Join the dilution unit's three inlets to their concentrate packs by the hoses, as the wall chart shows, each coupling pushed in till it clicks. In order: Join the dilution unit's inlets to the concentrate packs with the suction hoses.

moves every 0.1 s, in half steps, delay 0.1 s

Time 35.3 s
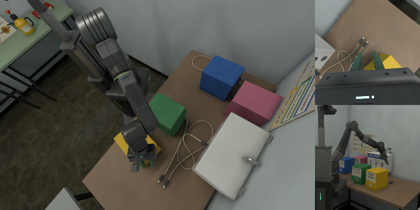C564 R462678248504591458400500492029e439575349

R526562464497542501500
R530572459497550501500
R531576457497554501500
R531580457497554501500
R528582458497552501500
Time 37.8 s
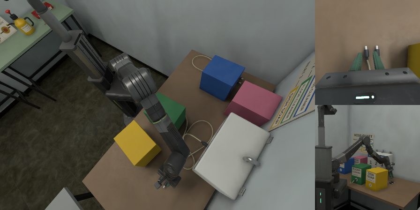C564 R475724229471589464422500563029e466613316

R499536497
R497528501
R497522501
R499518502
R499514502
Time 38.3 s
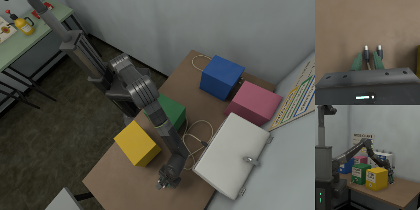C564 R475733228472589464422500562029e467620313

R499510502
R499508502
R499506502
R498506504
hold
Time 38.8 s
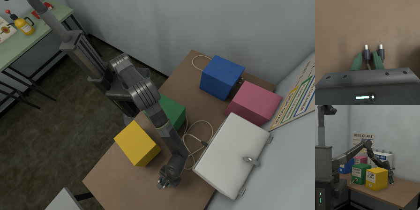C564 R475736228472589464422500562029e468622312

hold
R496502503503500499471
hold
R499502502500500500500
hold
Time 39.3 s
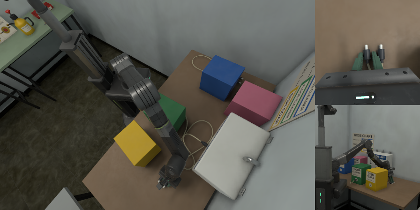C564 R475736228472589465422500562017e468622312

hold
R496502503
R498492504
R497472505500498500500
R504450511499488497500
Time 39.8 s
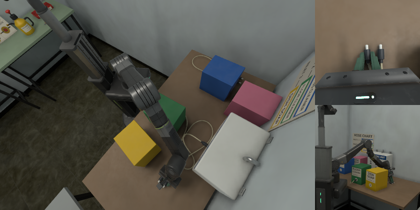C564 R475736228472589465422500562016e468622312

R510440520499476497500
R517442530500464496500
R522452537499454493500
R525462541499448493500
R526466543499446493500
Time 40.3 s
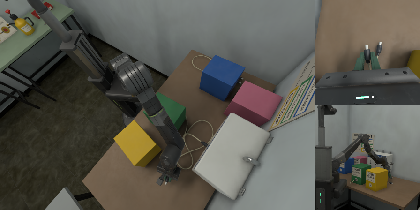C564 R479722235488590457406504535016e464607320

R525468545501444494500
R527470546501444494500
R528472549501446494500
R529472551500446496500
R532470555500446496500
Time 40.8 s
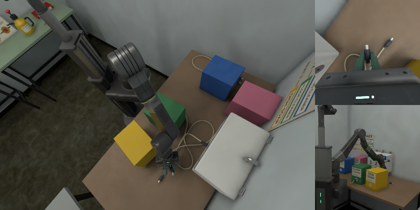C564 R487714247515589458402509484016e459594330

R534472560503444495500
R537474562503444495500
R539474563503446495500
R542480557503450493500
R545490545503454493500
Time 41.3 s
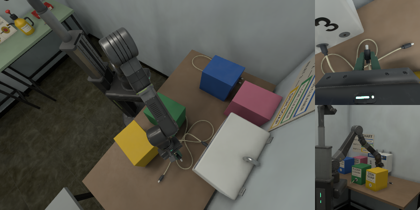C564 R497707263538588472422514439016e454586338

R547502527503464495500
R547514509502478496500
R541520497501488498500
R529518494
R516512494
